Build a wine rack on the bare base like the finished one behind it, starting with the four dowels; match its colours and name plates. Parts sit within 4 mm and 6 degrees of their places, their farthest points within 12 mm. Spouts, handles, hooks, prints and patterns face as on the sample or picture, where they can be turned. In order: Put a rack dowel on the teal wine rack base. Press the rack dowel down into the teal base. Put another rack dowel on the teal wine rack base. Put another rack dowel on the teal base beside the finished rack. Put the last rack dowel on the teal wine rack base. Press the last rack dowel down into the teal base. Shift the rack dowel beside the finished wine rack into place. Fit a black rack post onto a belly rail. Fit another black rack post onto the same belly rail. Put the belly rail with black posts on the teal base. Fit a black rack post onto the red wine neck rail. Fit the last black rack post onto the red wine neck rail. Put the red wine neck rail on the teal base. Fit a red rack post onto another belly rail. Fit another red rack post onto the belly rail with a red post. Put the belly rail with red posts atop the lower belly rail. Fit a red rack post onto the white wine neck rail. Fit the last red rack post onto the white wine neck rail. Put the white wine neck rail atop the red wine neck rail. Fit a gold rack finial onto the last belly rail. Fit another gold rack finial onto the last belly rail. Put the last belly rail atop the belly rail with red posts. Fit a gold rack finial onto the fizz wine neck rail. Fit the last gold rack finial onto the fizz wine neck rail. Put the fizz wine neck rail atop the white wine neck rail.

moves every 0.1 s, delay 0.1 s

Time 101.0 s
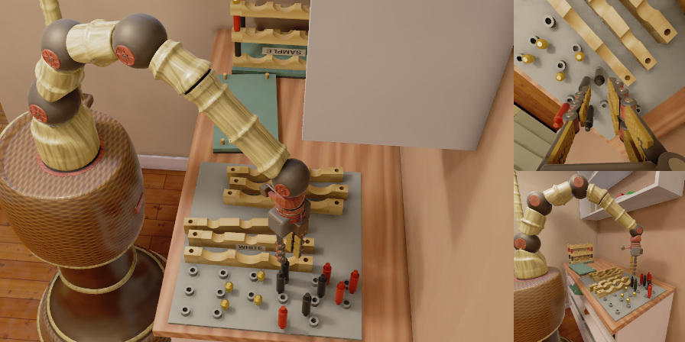C551 R517841465500600500574500567028e440712507

hold
R498507503
R496515504
R496520504
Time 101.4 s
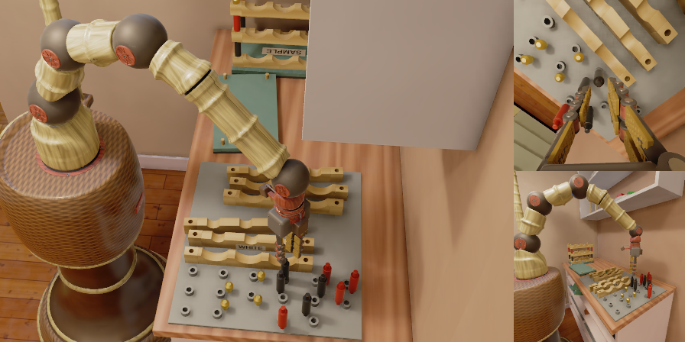C551 R516843465500600500574500567028e440713507

R499516502
R499510501
hold
hold
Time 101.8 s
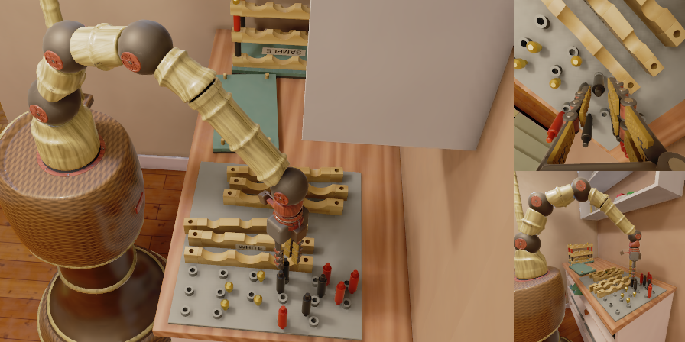C551 R516849466500600500574500567028e442716506

R498498501500500500472
R499498501
hold
hold
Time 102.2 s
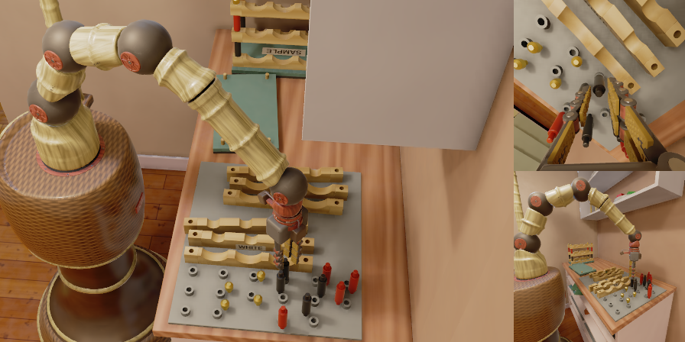C551 R516849466500600500574500567026e442716506

hold
hold
hold
hold
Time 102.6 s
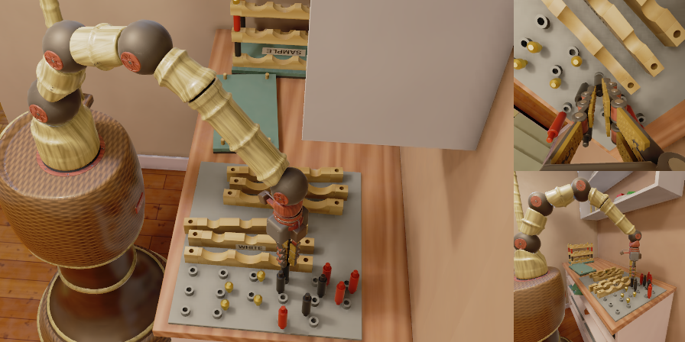C551 R516849466500600500574500567010e442716506

hold
hold
R499490500
R498482501
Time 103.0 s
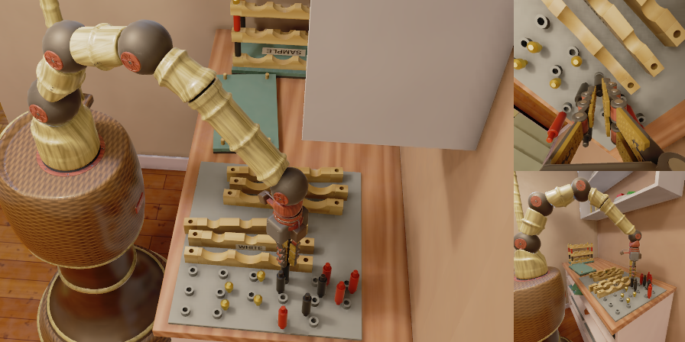C551 R516849466500600500574500567009e442716506

R495476502
R489477504
R476477506
R462479510
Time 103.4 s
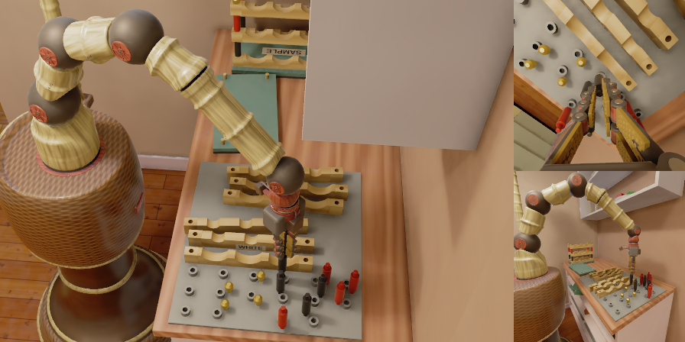C551 R513840467500600500574500567009e438711508

R452483513
R449488513
R456494511
R465497510
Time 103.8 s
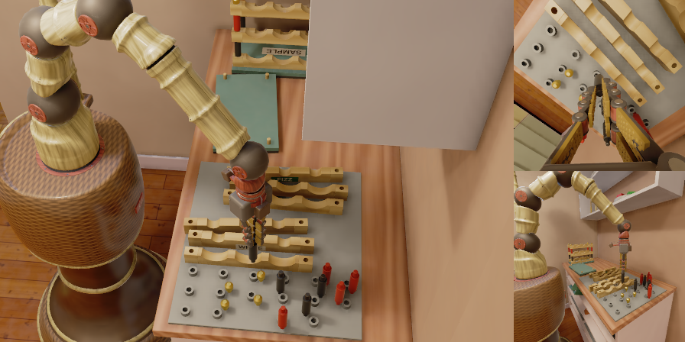C551 R493834472501600500574500567009e424700513

R470498508
R470498508
R462497510
R454497512
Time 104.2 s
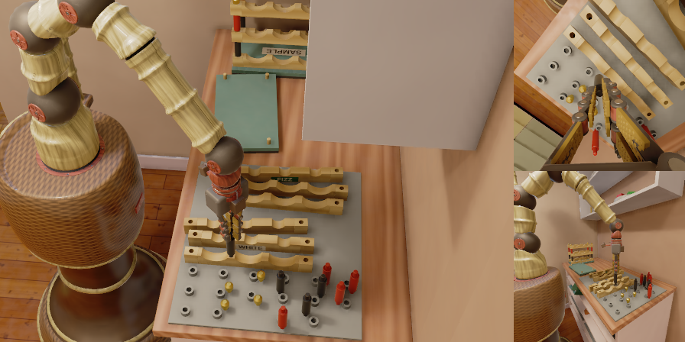C551 R480834475500600500574500567009e415695517

R450499513
R454502512
R467505509
R480506505
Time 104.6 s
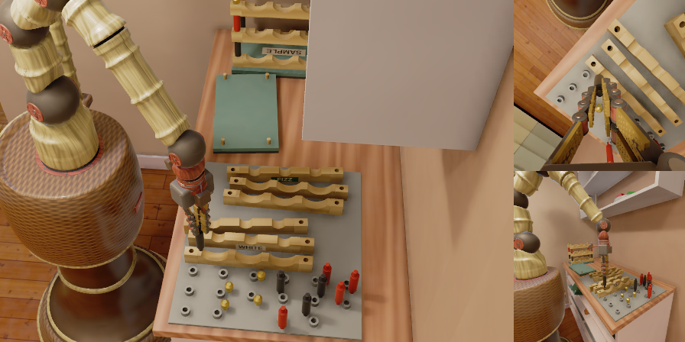C551 R461834480501600500574499567009e402690523

R491504502
hold
hold
hold
